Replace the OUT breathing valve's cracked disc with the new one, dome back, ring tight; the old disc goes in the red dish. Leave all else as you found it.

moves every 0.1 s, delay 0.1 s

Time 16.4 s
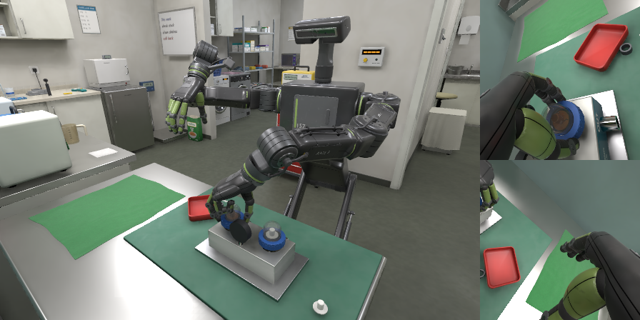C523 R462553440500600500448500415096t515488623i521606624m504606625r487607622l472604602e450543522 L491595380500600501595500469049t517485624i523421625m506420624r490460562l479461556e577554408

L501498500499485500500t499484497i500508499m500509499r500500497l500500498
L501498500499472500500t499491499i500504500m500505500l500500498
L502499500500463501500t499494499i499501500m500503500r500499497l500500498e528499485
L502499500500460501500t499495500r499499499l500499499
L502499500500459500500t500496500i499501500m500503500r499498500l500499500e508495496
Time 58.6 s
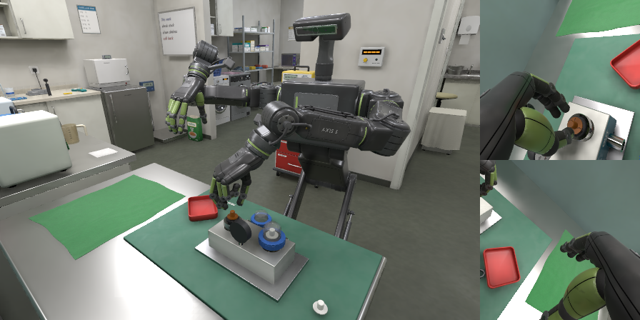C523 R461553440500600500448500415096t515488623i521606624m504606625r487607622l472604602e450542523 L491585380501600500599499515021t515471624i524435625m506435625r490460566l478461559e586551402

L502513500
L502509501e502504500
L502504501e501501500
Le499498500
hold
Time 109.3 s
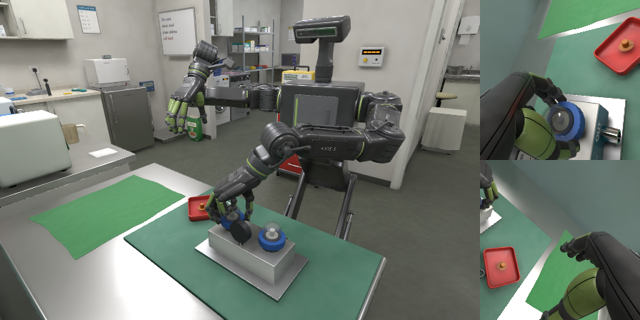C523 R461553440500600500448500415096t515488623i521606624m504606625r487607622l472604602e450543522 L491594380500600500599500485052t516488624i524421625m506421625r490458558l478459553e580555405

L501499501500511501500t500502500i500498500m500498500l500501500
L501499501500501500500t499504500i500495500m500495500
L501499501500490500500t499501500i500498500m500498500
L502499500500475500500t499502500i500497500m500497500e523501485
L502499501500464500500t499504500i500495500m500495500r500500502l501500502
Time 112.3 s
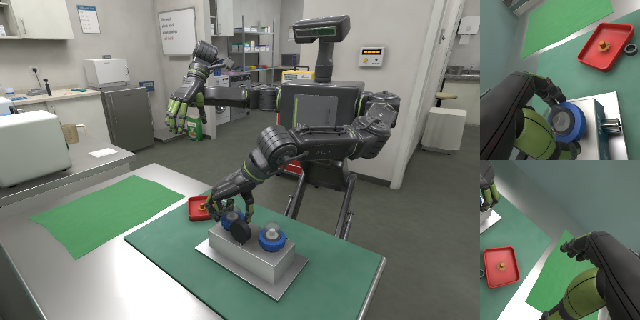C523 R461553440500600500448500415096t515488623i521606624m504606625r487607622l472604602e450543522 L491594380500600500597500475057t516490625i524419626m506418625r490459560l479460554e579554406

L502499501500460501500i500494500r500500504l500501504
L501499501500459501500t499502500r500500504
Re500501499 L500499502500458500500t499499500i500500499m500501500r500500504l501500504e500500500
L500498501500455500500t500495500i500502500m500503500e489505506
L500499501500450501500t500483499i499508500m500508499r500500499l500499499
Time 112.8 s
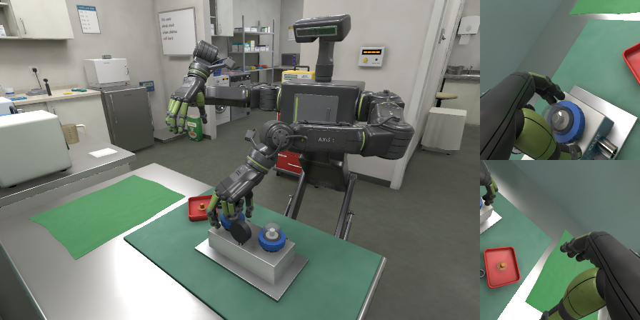C523 R462553440500600500448500415096t515488623i521606624m504606625r487607622l472604602e450543522 L491595380500600500590500544067t515494625i524413625m506412625r490460564l479461558e589553401

L501498500500457501500t500496500i500506500m500505500r500500501l500500501
L502499500500474500500t500501500i500505500m500505500l500500501
L502498499500489500500t501491499i500503500m500504499r500500501l500500501
Lt502474496i499510499m500510498r500500497l500500497
L502499500500499500500t503461489i499516497m500517495l501500497
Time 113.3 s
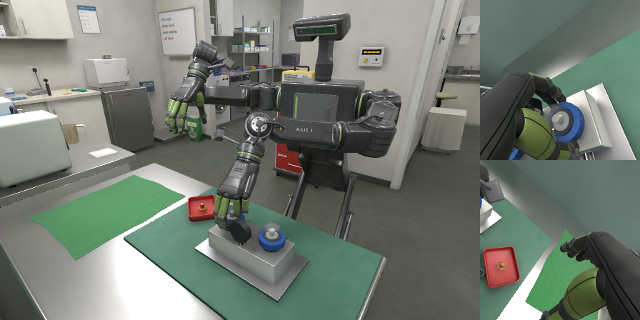C523 R461553440500600500448500415096t515488623i521606624m504606625r487607622l472604602e450542522 L491594380499600500550500586054t515488625i524420625m506419625r490460566l479461560e581553405

Lt503467492i499514498m500515497
L501499500t503472494i499513498m500514497r500500497l501499497
L501499500500502500500t502481497i499509499m500509498
L501499500500505500500t502487498i499505499m500506499r500500497
L501499500501518500500t501490499i499504500m500505500r499500497l500500498
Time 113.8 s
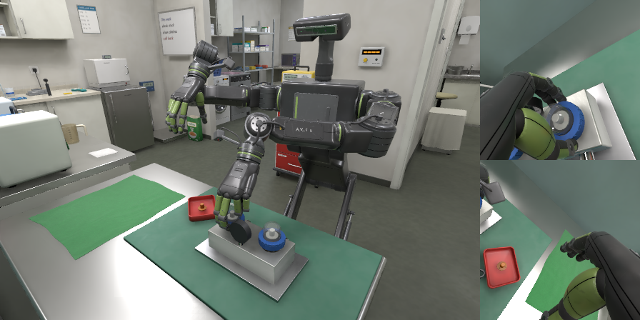C523 R461553440500600500448500415096t515488623i521606624m504606625r487607622l472604602e450542522 L491594380499600500550500586050t515486624i524421625m506420625r491460561l479460555e581553405

L501499501501538499500t501492499i499503500m500503500l500500498
L501500501500548500500t500494500i500502500r500499498l500499498e519496489
L501500501500547500500t500495500i500502500m500502500r500498500l500499500
L501499501500543500500t500493500m500503500r500499501l500500501e501501500
L501499501500541500500t500490499i500504500m500504499
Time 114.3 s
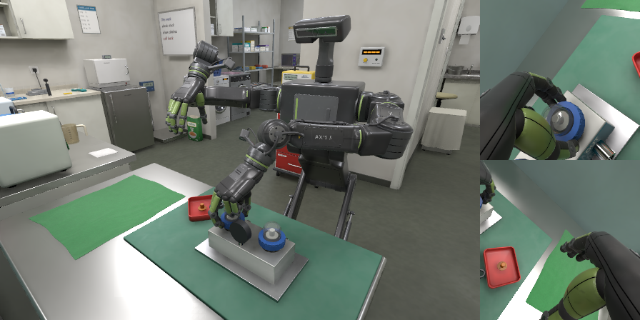C523 R462553440500600501448500415096t515488623i521606624m504606625r487607622l472604602e450543522 L491594380500600500592500540052t515487625i524420625m506420625r490459558l479459553e588553401

L501499500500541500500t500487499i500505500m500506499r500499499l500500499
L501499500500539500500t500489499m500504499r500499499
L501499501500528501500t499496500i500501500m500501500l500500499
L501499502500515501500t499501500i500498500m500498500r500501501l500500501
L502499501500503500500t499503500i500496500m500496500
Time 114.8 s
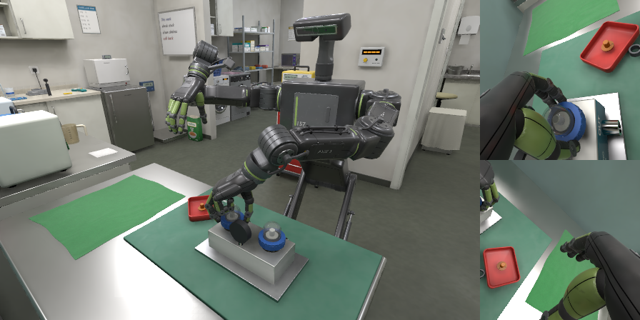C523 R461553440500600500447500415096t515488623i521606624m504606625r487607622l472604602e450542522 L491594380500600500597500474052t516488625i524421626m506421625r490458558l478459552e579554406

L502499501500493499500t499500500i500498500m500498500
L502499500499479499500t500501500i500497500m500497500
L502499501499467500500t500505500i500494500m500494500r500500502l500500501
L502499501500461501500l500500502e524497487
L502499501500459501500t500503500l500500503
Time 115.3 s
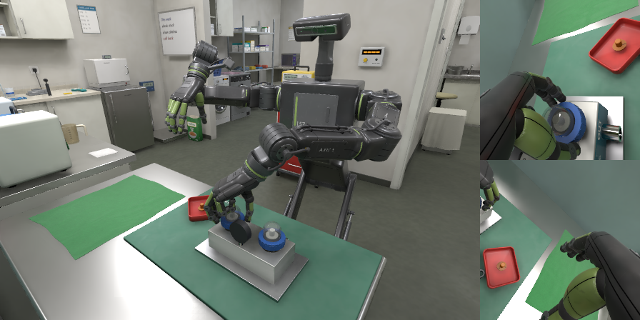C523 R461553440500600500448500415096t515488623i521606624m504606625r487607622l472604602e450542522 L491595380500600500600500498061t516492625i524416626m506416625r490459559l478459554e585555403

L501498501500458500500r500500502l501502503
Re500501499 L501498501500455500500t500497500i499501500m500502500r500501505l501502504e491497504
L500498500500451501500t500483499i499508500m500509499r500501503l501501501
L501499500500455501500t500491500i500504500m500505500r500501503l500500502
L501498500500472501500t499497500i500504500m500505501l500500501
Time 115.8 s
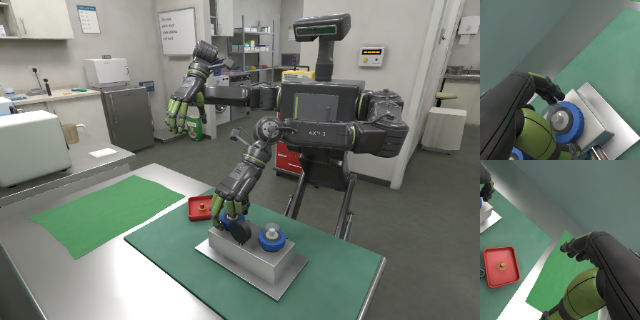C523 R461553440500600500447500415096t515488623i521606624m504606625r487607622l472604602e450543522 L491595380500600500570500571060t516490625i523415626m506415625r490460564l479461558e585552402

L501498500500488500500t501493500i500503500m500503500
Lt502475495i499512498m500512497r500499498l501500498
Lt504459488i499519496m500519494r500500497
L502499500500504500500t503461489i499517497l501499497
L502498499500515500500t502470493i499512499m500513497r500500497l501500497
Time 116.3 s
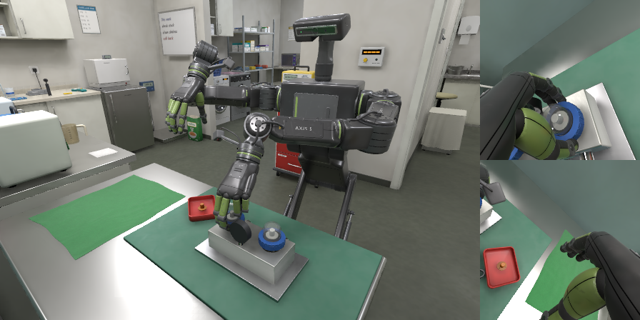C523 R461553440500600500447500415096t515488623i521606624m504606625r487607622l472604602e450543522 L491595380500600500550500587049t515485624i524421625m506420625r490460564l479461558e581551405

L502499499501534500500t501480496i499507499m500509498r500500497
L501499500501547500500t500488498i499503500m500505499l500500498e520504490
L501499500500547500500t499494499i499501500m500502500r500500497l500500498e514500494
L501499500500544501500t499496499i500499500m500501500l500500498
L501499500501542501500t498497500r499499498l500499498
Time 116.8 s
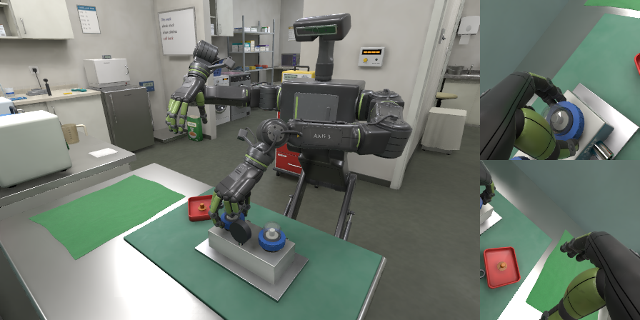C523 R462553440500600500448500415096t515488623i521606624m504606625r487607622l472604602e450542522 L491595380501600500590499544051t516486624i523420625m506420625r491460560l479461554e588552401

L501499500501542501500t498498500i500499500m500499500l500499500
L501498500500541500500t498496500m500501500r499499500
L501498501500530501500t499498500m500501500r500500501
L500498502501517501500t500500499m500499500r501501500l500501500
L501499502500505500500t501502500i500498500m500497500
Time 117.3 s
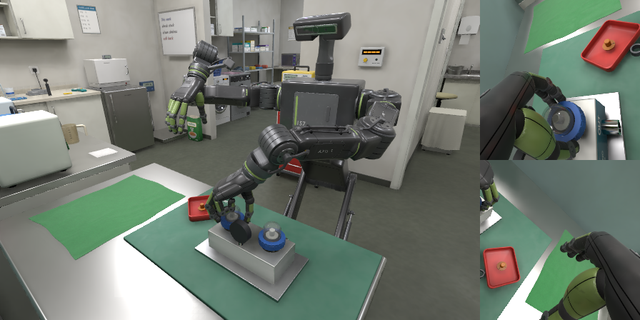C523 R461553440500600500448500415096t515488623i521606624m504606625r487607622l472604602e450542523 L491595380500600500596500473054t515488625i523419625m506420625r490459559l479460553e578553407

L501499502500496500500t501500500i500499500m500498500
L502499500500482500500t500502500i500497500m500497500
L502499501500469500500t500505500i500494500m500495500r500500501l501500501e527500484
L502499501500462501500t500505500r499500503l501500503
L502499501500459501500t500503500r499500504l500500503
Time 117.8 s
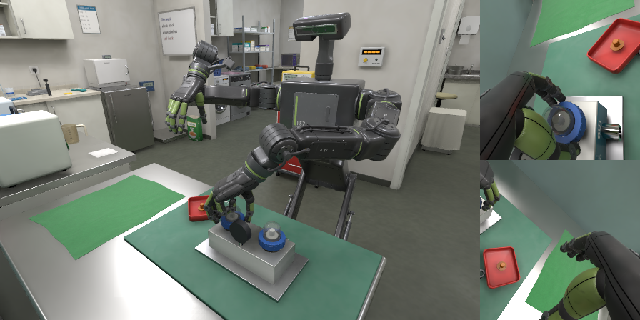C523 R461553440500600500448500415096t515488623i521606624m504606625r487607622l472604602e450542522 L491595380501600500600499495061t515492624i523415625m506415625r491460559l479461553e585554403

L501498501500459501500r500501503l500501503e504499498
L500498501500457501500t500496500i500501500m500501500r500499505l500500504e492508504
L500499501500451500500t500490500i500505500m500504500r500499502l500500502
L501498500500452500500t500494500m500505500r500499503l500500502
L501498500500469501500t500495500i500505500m500505500
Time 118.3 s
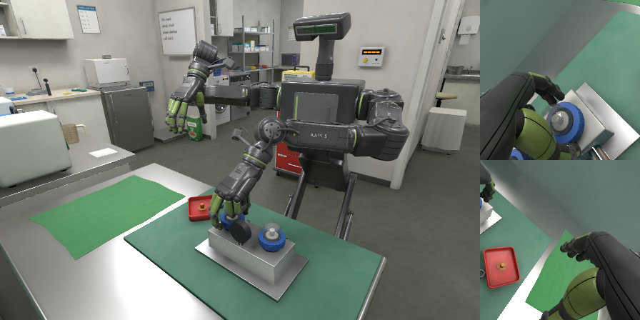C523 R461553440500600500448500415096t515488623i521606624m504606625r487607622l472604602e450542523 L491595380500600500573500568062t515491624i523414625m506414625r490460565l479461558e586554402

L502498500500486501500t499500500i500501500m500501500
L503499500500495500500t500487499i500506500m500505499r500500499l500499499
L502499500t502471494i499514498m500513497r500500497l501499498
Lt503461489i499519497m499519495l501499497
Lt503466491i499515497m499516496r500500497
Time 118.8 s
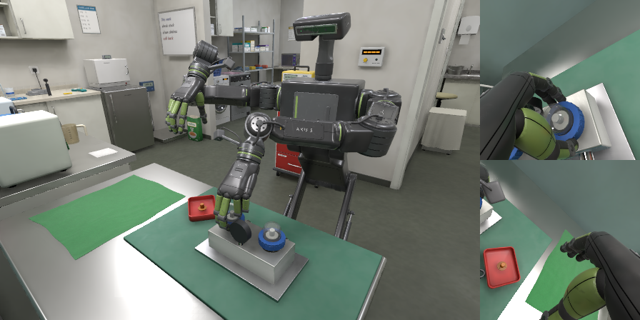C523 R462553440500600500448500415096t515488623i521606624m504606625r487607622l472604602e450542522 L491594380499600500550500587050t515485624i524420625m506419625r491460565l479461558e581553405

Lt503464490i498516498m499517496r500500497l500500498
L501499499500503500500l500500498
L501499499500509500500t502468491i498514498m500515496r499500497l500500498
L502499499500521500500t502472493i499511498m501512497l500499498
L502499499500529500500t500476495i500509499m501509498r500499497l500499498
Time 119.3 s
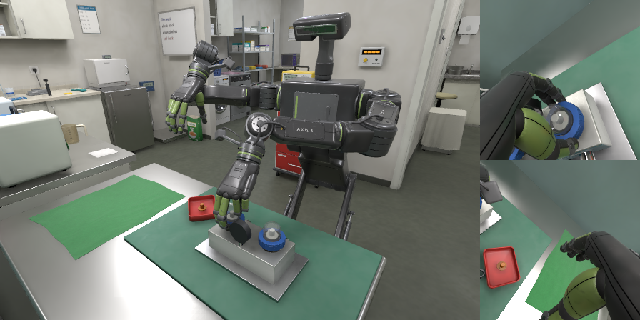C523 R461553440500600500447500415096t515488623i521606624m504606625r487607622l472604602e450542522 L491594380500600500555500584049t516485624i523421625m505420625r490460561l479460555e582553404

L501499499500526500500t500480496i500507499m500508498l500499498
L501499500500520500500t498481497m500507499r500499498l500499498
L501499500500518500500t498482497i499506499
L501499500500515501500t498480496i499508499r499499499l500499499e504499497
L501499500500509501500t498474495i499510499m500510498
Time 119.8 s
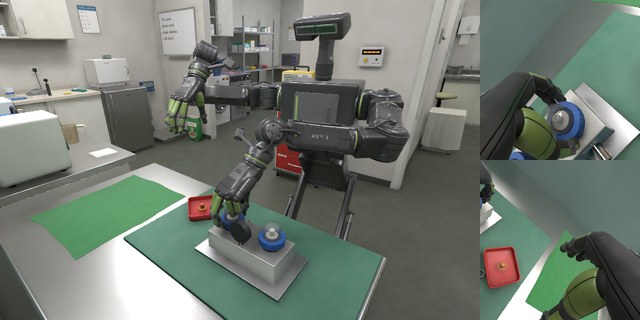C523 R461553440500600500448500415096t515488623i521606624m504606625r487607622l472604602e450542522 L491594380500600500584500554050t517485624i523421625m506420625r490459557l478459552e587555402

Lt498469492i499513498m500512497r500499499
Lt497466491i499515498m500514497r500499499
hold
L500499500500503500500t496467491i499514498m501514497
L500499500500511500500t496469492i499513498m501513497
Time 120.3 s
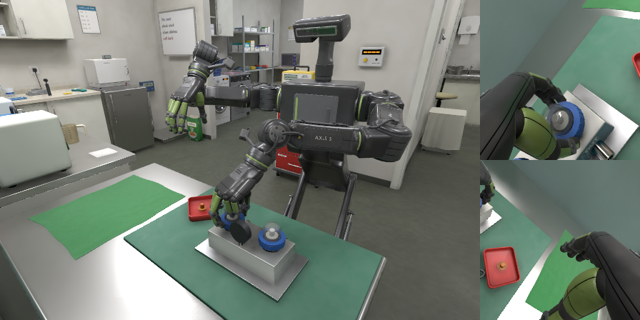C523 R461553440500600500448500415096t515488623i521606624m504606625r487607622l472604602e450543522 L491594380500600500588500548049t518485624i523421625m505421625r490458556l478458551e588555401

L501499500500516500500t495472493i500511498m501511497
L501499500500512501500t494475494i500509499m501509498
Lt493477495i500508499m501508498
Lt493478495
Lt492479496m501507499
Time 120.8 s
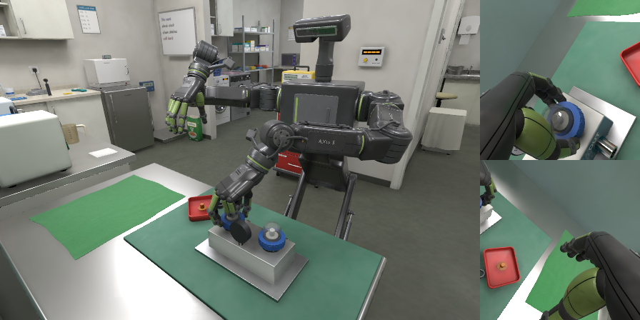C523 R461553440500600500448500415096t515488623i521606624m504606625r487607622l472604602e450543522 L491594380500600500594500534049t518485624i524421625m506421625r490458556l478458551e589556401

L500499500500504500500
L500499500500512500500t493476495m501509498
L501499500500516500500t493473494i500509499m501510498
L501499499500511501500
L501499499500505501500t493473493i499509499
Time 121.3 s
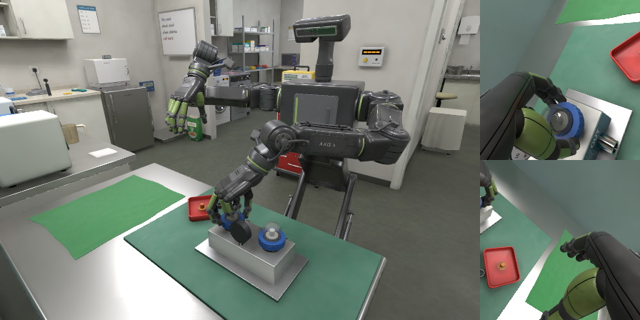C523 R461553440500600500447500415096t515488623i521606624m504606625r487607622l472604602e450543522 L491594380500600500598500521049t517485624i524422625m506421625r490458556l478458551e588556401

Lt492473494
hold
L500499499500504500500
L500499499500512500500
L501499499500517500500t490474494i500509499
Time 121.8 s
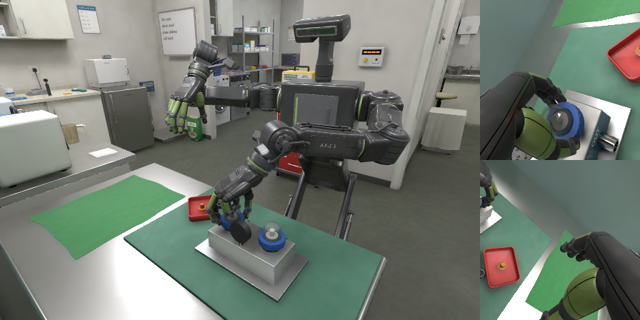C523 R462553440500600500448500415096t515488623i521606624m504606625r487607622l472604602e450543522 L491594380500600501599500516049t518485624i523421625m506421625r490458556l478458551e587557402

L500499500500513501500
Lt488472493i500510499
Lt487471492m502510497
L501499500i500511499m502511497
Lt486470492
hold
Lt494481496i500507499m501507498
Lt497495500i500502500m500502500
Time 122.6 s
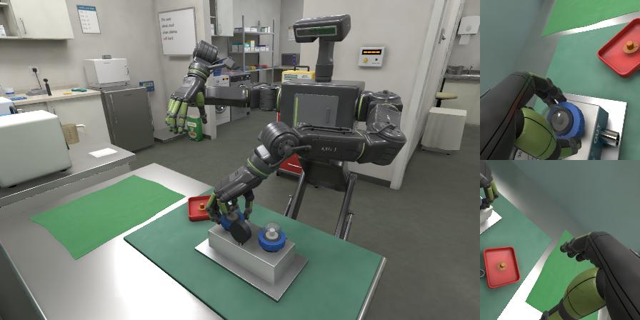C523 R461553440500600500448500415096t515488623i521606624m504606625r487607622l472604602e450543522 L491594380500600501600500505050t519485624i524421625m506421625r490458556l478458551e586557402

Lt500501500i500498500m500498500
Lt499503500i500496500m500496500
Lt498507500i500493500m500493500r500500501l500500501
Lt495508500i500493500m500493500r500500503l501502503
Lt494506500i500496500m500496501r500501503l501503504
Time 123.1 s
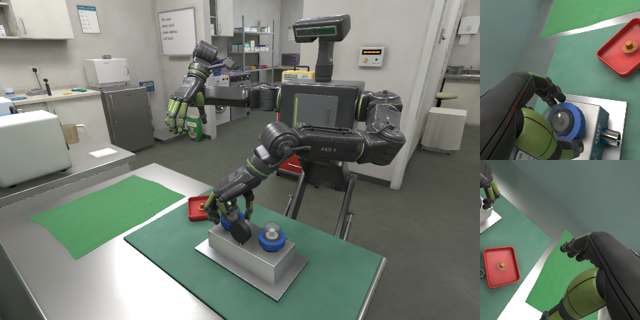C523 R461553440500600500447500415096t515488623i521606624m504606625r487607622l472604602e450543522 L491594380500600500600500503061t520492625i524415626m506415625r490458557l478458552e586557402

Lt496502500r500502507l500501504
L501497501t498499500l500501502
L501491501m501500500r500500504l500500502
L502481501r500500502
L503469501r500500502l501500502
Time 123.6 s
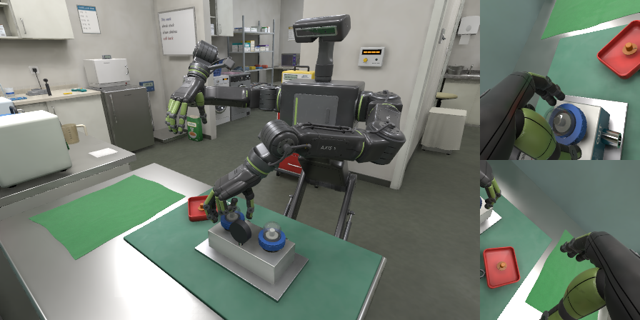C523 R461553440500600500448500415096t515488623i521606624m504606625r487607622l472604602e450543522 L491591380499600500600501502067t515494625i524413625m506412626r490459564l478460557e585555402

L506463503500498500500t500508500i500491500m500492500
L514462510500495500500l500500502e514480493
L523465516500491500500
L529471519500489500500l500500501
L528478518500490500500
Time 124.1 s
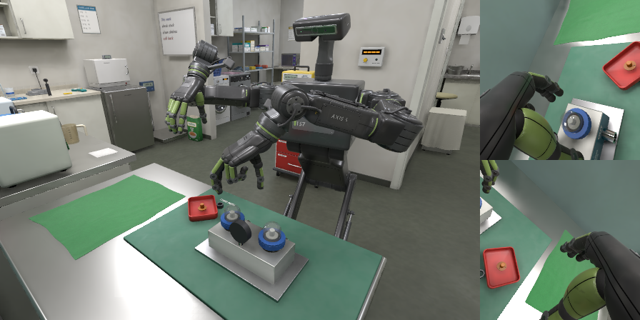C523 R461553440500600500448500415096t515488623i521606624m504606625r487607622l472604602e450542522 L497574385499600500599501512083t515502625i524404626m506405626r490460566l478460559e592547399

L521485514500493499500
L513490510500495499500
L506495505
hold
hold
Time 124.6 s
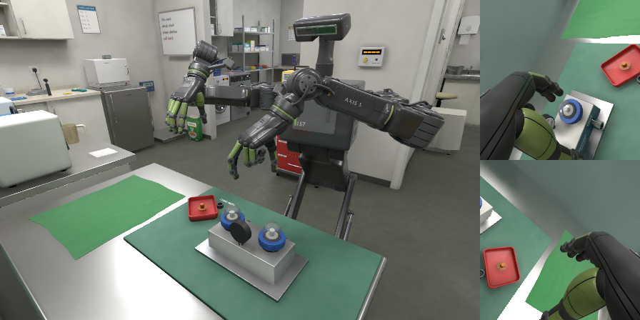C523 R461553440500600500448500415096t515488623i521606624m504606625r487607622l472604602e450543522 L505568390500600500598500522083t515503625i524404626m506405626r490460566l478460559e601544396

hold
L502499501
hold
hold
hold
hold
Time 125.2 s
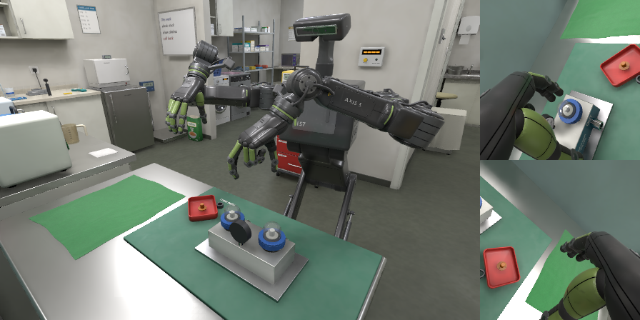C523 R461553440500600500448500415096t515488623i521606624m504606625r487607622l472604602e450543522 L505568390500600500598500522083t515503625i524404626m506405626r490460566l478460559e601544396

hold
hold
hold
hold
hold
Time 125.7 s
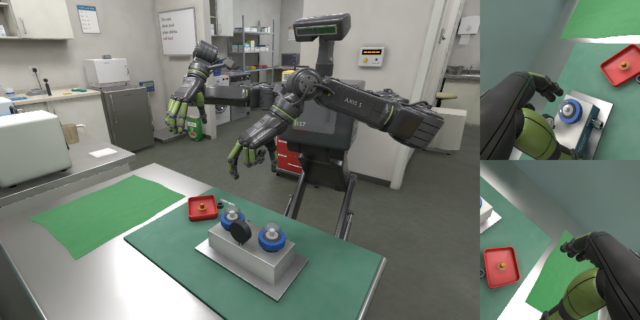C523 R461553440500600500448500415096t515488623i521606624m504606625r487607622l472604602e450543522 L505568390500600500598500522083t515503625i524404626m506405626r490460566l478460559e601544396

done
